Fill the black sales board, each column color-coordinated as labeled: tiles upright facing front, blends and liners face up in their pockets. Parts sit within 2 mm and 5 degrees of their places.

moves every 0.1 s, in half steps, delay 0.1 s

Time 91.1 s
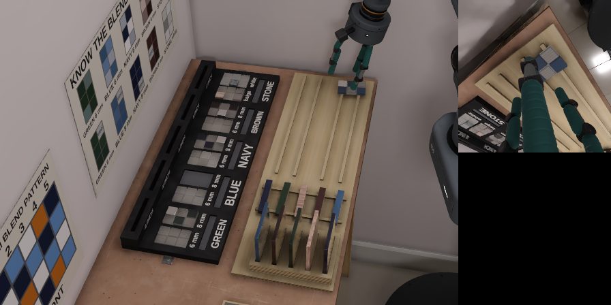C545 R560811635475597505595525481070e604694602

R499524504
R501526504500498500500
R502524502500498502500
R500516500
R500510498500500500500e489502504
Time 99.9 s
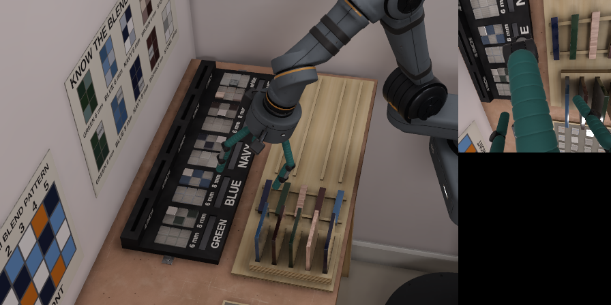C545 R497786527468594510588526539128e568689542

R572500441510466500500
R577500437510466500500
R579500436511470498500
R579500434509480497500
R580504432506488499500
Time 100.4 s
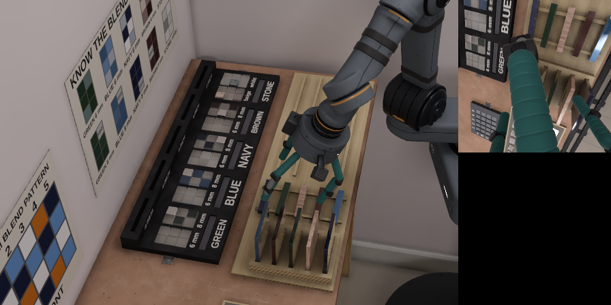C545 R517785511464593510571521567128e579687540

R579516434502494498500e498500473
R574532441e485502465
R556544456
R540546468
R526536478
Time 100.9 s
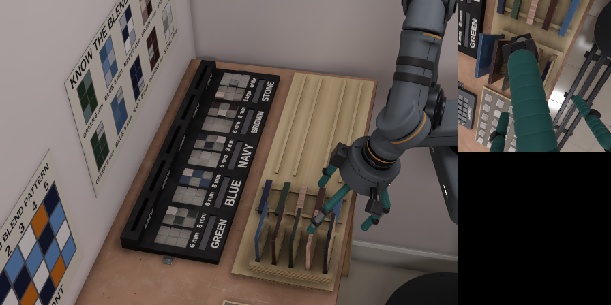C545 R537791495463592510567519572128e579687530

R516524486
R509512495
hold
hold
hold
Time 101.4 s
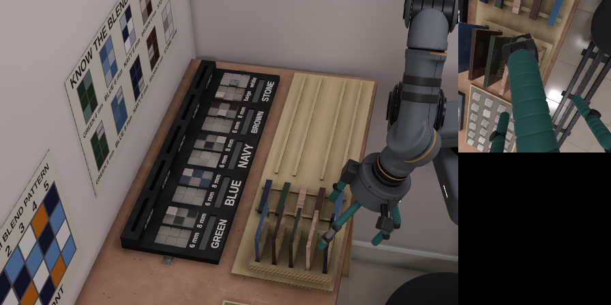C545 R541797491464593510568519571128e579688524

R502514500e494508497
R506526499e494512489
R508532499e495514483
R507532497e495516481
R502528498
